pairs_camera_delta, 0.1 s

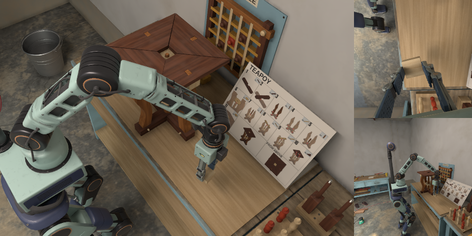R 100 177 1179, -4 62 79, 65 -58 48, 48. Base. Camera 1247, 1 -59 -81

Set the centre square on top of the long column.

position x=-3 y=-59 z=-26 rotation rx=-0.7 ry=-4.5 rz=-5.7 grip=-9 | base forward=+0 left=+0 turn_left=+0.0
